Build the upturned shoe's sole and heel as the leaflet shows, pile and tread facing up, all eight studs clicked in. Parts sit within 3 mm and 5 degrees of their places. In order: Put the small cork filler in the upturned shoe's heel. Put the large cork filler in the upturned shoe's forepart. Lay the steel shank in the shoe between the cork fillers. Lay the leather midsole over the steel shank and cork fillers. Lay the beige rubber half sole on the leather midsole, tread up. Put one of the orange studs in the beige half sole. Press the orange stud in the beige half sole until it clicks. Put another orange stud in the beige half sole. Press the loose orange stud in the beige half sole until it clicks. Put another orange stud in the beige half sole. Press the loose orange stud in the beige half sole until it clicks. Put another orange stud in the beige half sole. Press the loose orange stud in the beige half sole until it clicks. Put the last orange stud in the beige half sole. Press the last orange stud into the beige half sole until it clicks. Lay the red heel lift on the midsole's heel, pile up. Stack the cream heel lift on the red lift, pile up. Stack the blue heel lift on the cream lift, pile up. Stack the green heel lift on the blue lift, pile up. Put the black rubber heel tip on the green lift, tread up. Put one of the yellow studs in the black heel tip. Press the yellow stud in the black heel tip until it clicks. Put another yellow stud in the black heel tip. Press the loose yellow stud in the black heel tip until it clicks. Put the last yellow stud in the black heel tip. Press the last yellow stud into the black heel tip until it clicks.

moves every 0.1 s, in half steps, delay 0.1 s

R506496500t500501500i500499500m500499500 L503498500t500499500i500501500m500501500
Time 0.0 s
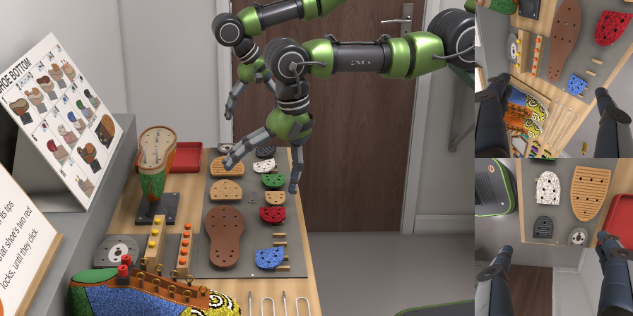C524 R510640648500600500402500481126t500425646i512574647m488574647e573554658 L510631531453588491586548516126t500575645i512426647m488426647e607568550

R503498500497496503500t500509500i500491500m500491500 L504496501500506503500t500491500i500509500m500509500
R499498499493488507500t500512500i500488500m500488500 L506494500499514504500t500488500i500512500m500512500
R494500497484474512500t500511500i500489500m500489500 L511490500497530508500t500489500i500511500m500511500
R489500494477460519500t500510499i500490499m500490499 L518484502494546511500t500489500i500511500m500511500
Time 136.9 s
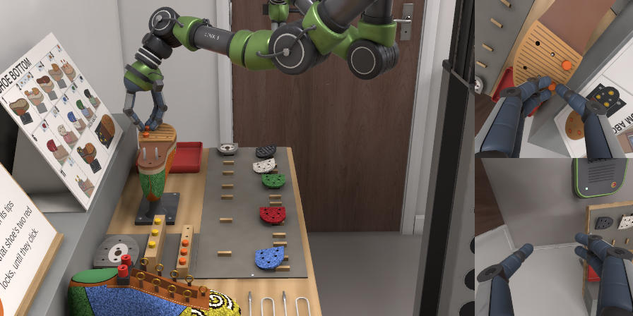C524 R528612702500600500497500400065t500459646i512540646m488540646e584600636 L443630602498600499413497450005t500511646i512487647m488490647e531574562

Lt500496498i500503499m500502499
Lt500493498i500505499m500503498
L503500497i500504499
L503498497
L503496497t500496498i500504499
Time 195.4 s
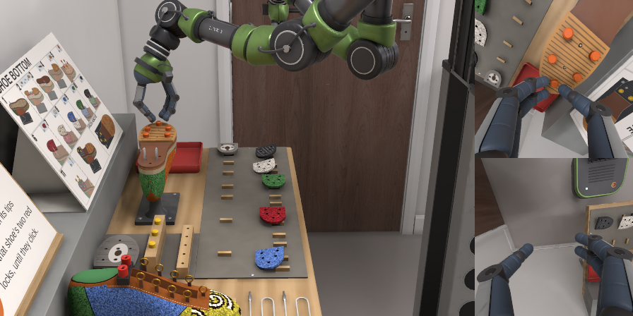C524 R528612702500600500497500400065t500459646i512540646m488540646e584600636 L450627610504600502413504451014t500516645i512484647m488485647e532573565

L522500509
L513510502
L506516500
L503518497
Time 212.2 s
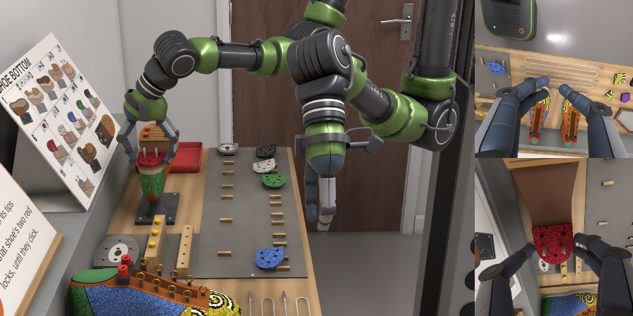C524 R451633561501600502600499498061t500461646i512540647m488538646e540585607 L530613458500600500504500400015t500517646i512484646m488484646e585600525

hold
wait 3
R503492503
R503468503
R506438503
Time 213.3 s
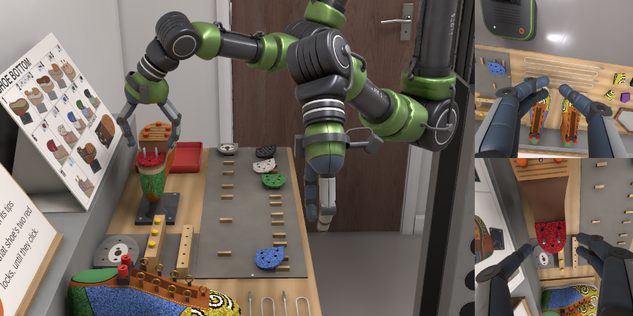C524 R453622562501600502600499498069t500457646i512542647m488542646e541585607 L530613458500600500504500400015t500517646i512484646m488484646e585600525

R622490560500498494500
R629502564
R627512572500500494500
R622522580500500494500
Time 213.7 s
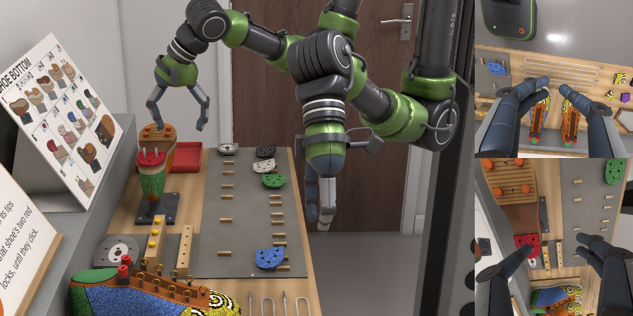C524 R470617570502600501600498499069t500457646i512542647m488542646e553593614 L530613458500600500504500400015t500517646i512484646m488484646e585600525

R609536590499498493500
R597546598
R586554606500498494500
R579558610500500494500
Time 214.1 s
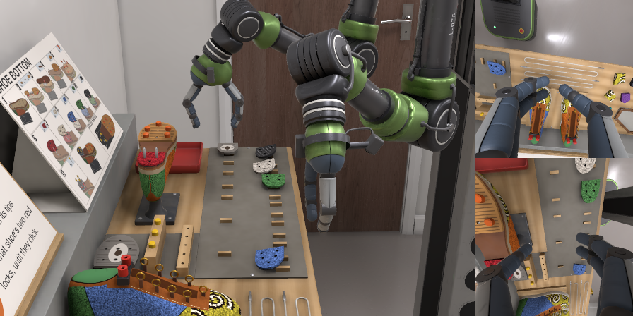C524 R487622583504600501600496500069t500457646i512542647m488542646e570599626 L530613458500600500504500400015t500517646i512484646m488484646e585600525

R574562612500500494500
R573562610
R570564610500498497500
R570564610500498497500
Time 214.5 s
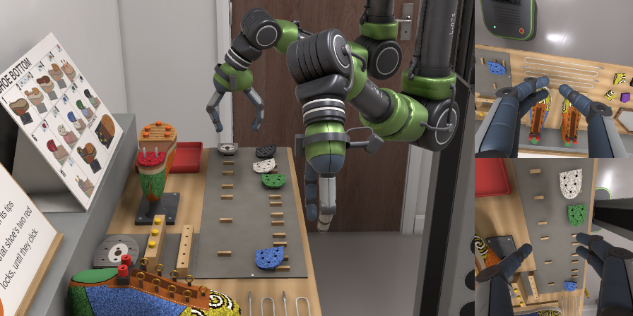C524 R499632601507600500600493500069t500457646i512542647m488542646e587600637 L530613458500600500504500400015t500517646i512484646m488484646e585600525

R566574603
R562584593500500497500
R548602573500500497500
R534610553
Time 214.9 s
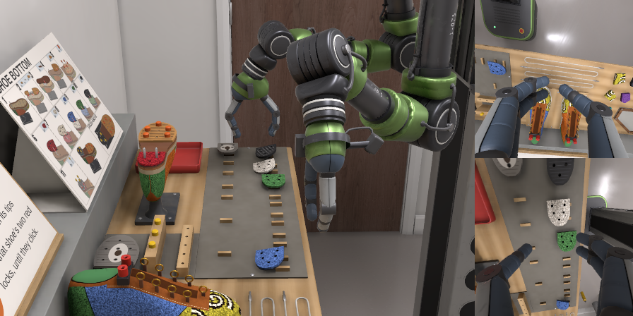C524 R509643618509600500600491501069t500457646i512542647m488542646e604598641 L530613458500600500504500400015t500517646i512484646m488484646e585600525

R521602530
R511582514
R506552506500500500500
hold
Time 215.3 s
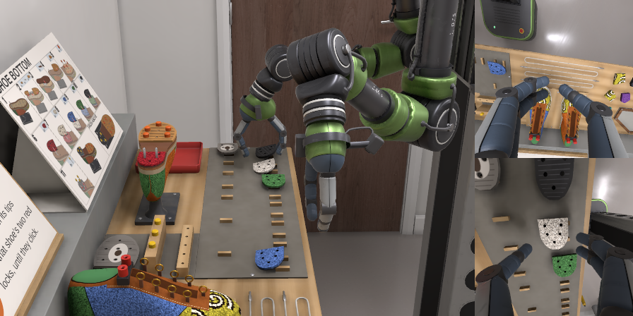C524 R514659624510599500599490501069t500457646i512542647m488542646e610597640 L530613458500600500504500400015t500517646i512484646m488484646e585600525

hold
hold
hold
R504506501500500494500
R507516502502500490500
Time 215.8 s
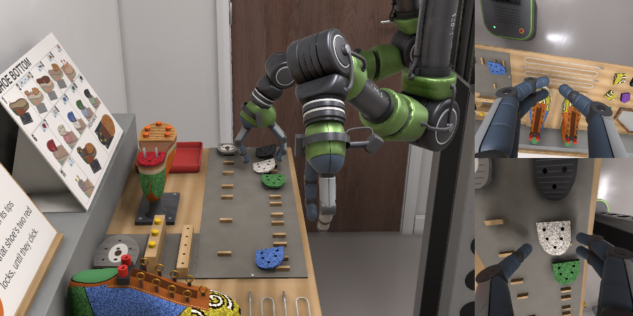C524 R514663624510599500599490501069t500457646i512542647m488542646e610597640 L530613458500600500504500400015t500517646i512484646m488484646e585600525

R508524503
R511528503
R518522502500500497500
R527512502
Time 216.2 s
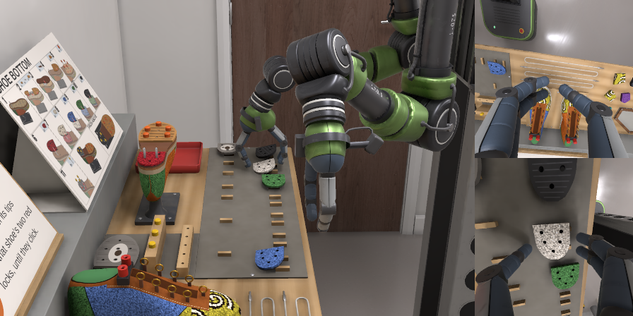C524 R515666625514599501599485501069t500457646i512542647m488542646e609597640 L530613458500600500504500400015t500517646i512484646m488484646e585600525

R531504501
R530498502
R517492500500500503500
R504486501500500506500
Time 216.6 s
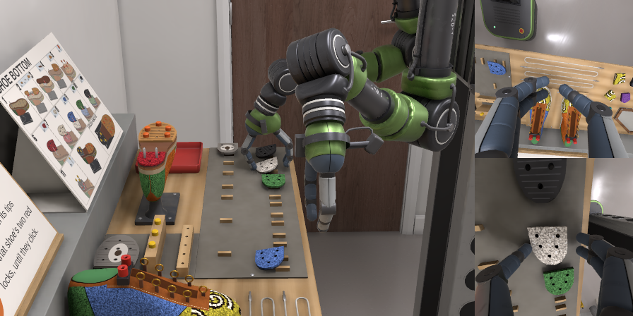C524 R519667625515599500599485501069t500457646i512542647m488542646e612596640 L530613458500600500504500400015t500517646i512484646m488484646e585600525

R499484501500500508500
R497482500500498514500
R500484500498498516500
R504486499500500517500
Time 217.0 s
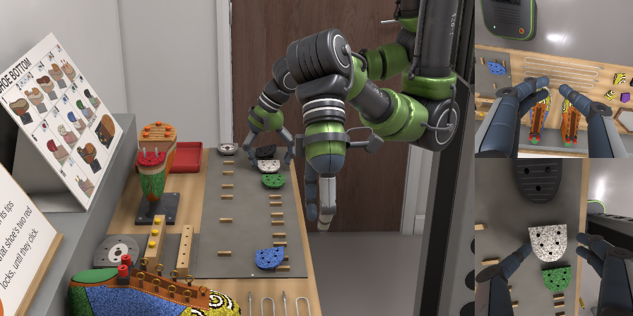C524 R519665625511599500599489501069t500457646i512542647m488542646e614595641 L530613458500600500504500400015t500517646i512484646m488484646e585600525

R506488500500500517500
R504490501500500514500
hold
R501496501500500506500
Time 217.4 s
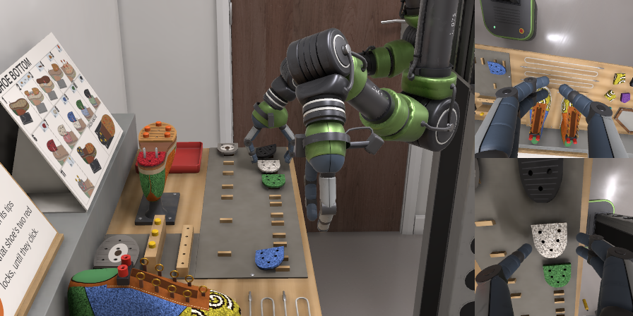C524 R519663625502600500600498502069t500457646i512542647m488542646e619593643 L530613458500600500504500400015t500517646i512484646m488484646e585600525

hold
hold
hold
R496510499500502500500
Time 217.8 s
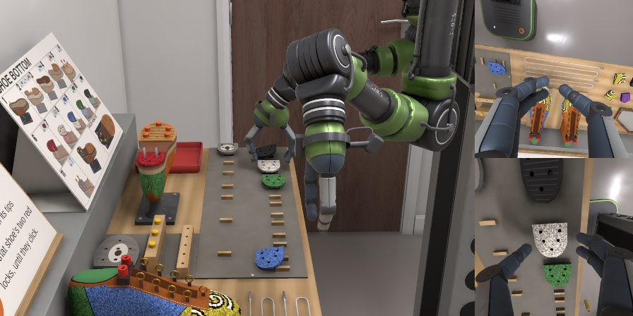C524 R519663625500600500600500502069t500457646i512542647m488542646e620593643 L530613458500600500504500400015t500517646i512484646m488484646e585600525

R492520500500504500500
R490530498
R494530500500504500500
R497522500
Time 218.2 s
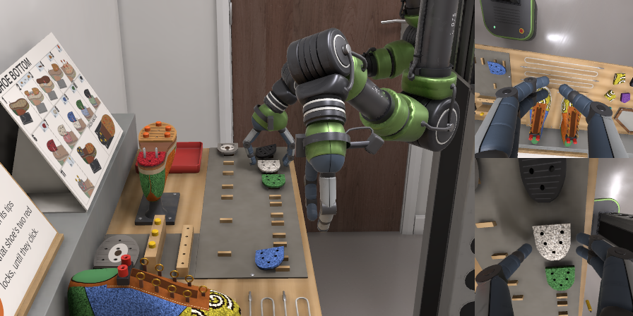C524 R518666625500600500600500500069t500457646i512542647m488542646e619593643 L530613458500600500504500400015t500517646i512484646m488484646e585600525

hold
R501504501
hold
hold
Rt500505500i500495500m500495500
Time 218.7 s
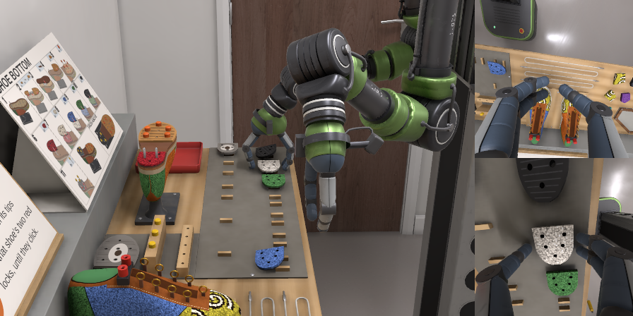C524 R518668625500600500600500499069t500457646i512542647m488542646e618594643 L530613458500600500504500400015t500517646i512484646m488484646e585600525

hold
Rt500505500i500495500m500495500
Rt500505500i500495500m500495500
Rt500505500i500495500m500495500
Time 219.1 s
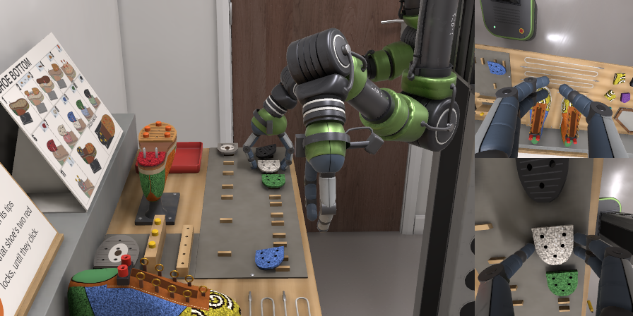C524 R518668625500600500600500499060t500461646i512538647m488538646e618594643 L530613458500600500504500400015t500517646i512484646m488484646e585600525

Rt500505500i500495500m500495500
Rt500499500i500501500m500495500
Rt500502500i500499500m500499500
Rt500505499i500496499m500498500
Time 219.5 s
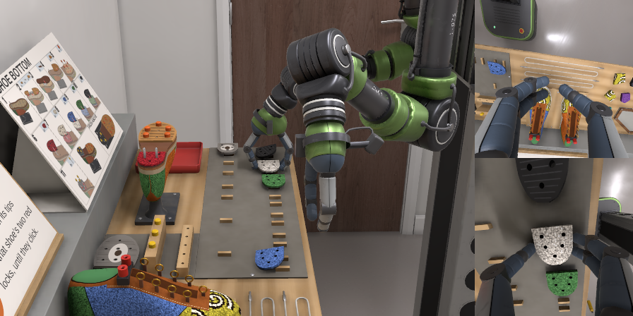C524 R518668625500600500600500499055t500463646i512536647m488534646e618594643 L530613458500600500504500400015t500517646i512484646m488484646e585600525

Rt500506499
R500486500
R500462497m500497500
R493436487i500496500
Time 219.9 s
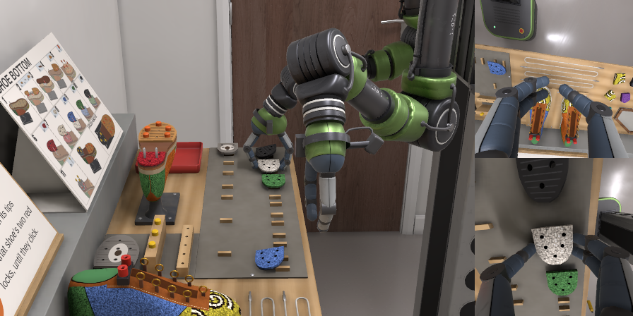C524 R518667625500600500600500499054t500465645i512536646m488534647e618594643 L530613458500600500504500400015t500517646i512484646m488484646e585600525

R482418470
R464412448
R449412424
R438416410
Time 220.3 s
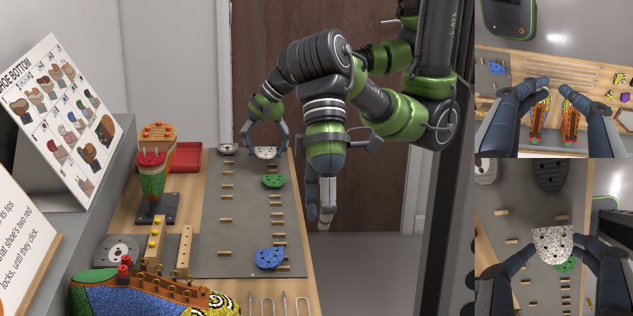C524 R514655620500600500600500499053t500465645i512536647m488534647e616594644 L530613458500600500504500400015t500517646i512484646m488484646e585600525

R434418400
R432418398
R432418398
R434418400499498499500
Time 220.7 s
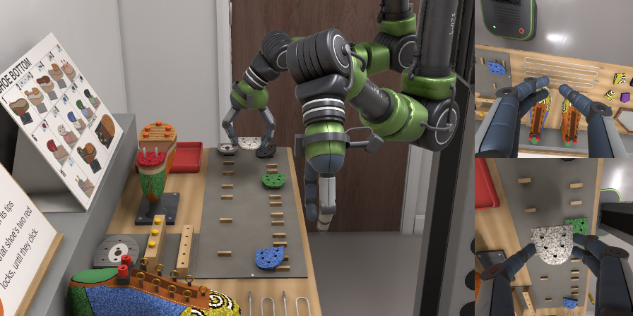C524 R504642604500600501600500499053t500465645i512535647m488534647e600599643 L530613458500600500504500400015t500517646i512484646m488484646e585600525

R434418400
R431422400
R424426401
R414438405
